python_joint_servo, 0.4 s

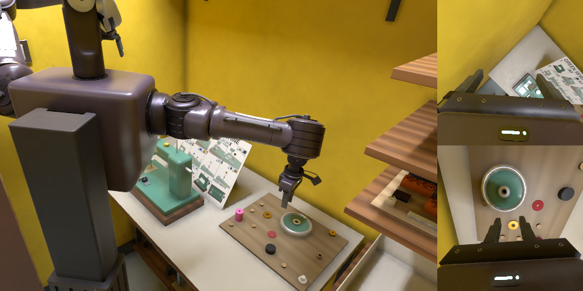R joints 95 101 -118 91 -66 -1 -160, 290 -581 115, 0 1 -100, -87 50 1, 37. L joints 147 27 -128 79 -75 33 136, 601 213 554, 39 -1 -92, -1 -100 0, 110. Torso joints 807. Base. Camera -601 -372 822, 87 7 -48, 11 -99 6
right.servo_j([1.651, 1.760, -2.062, 1.596, -1.158, -0.017, -2.789])
right.gripper.move(0.037)
left.servo_j([2.560, 0.474, -2.237, 1.380, -1.304, 0.581, 2.378])
left.gripper.move(0.110)
torso.move(0.807)
base.move(0.000, 0.000, 0.000)

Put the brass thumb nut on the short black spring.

right.servo_j([1.557, 1.651, -2.118, 1.202, -1.035, 0.194, -2.739])
